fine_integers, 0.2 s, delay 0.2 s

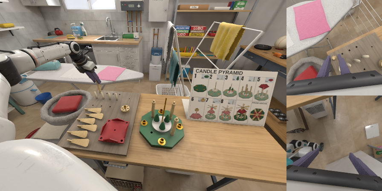R 222 -458 133, 0 0 -100, 1 -100 0, 128. L 520 659 123, 34 4 -94, 12 -99 0, 31. Base. Head 31 39. Camera 143 45 511, 66 40 -63, 52 -85 0
22214,-45814,13261,-31384,-147,-13,12800,51968,65875,12298,-30657,-1872,-5341,3065,0,0,0,5472,6802

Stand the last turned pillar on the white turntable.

22196,-45828,13259,-31383,-146,-16,12800,51940,65884,12314,-30715,-1902,-5420,0,-5,-1,-2,5446,6797
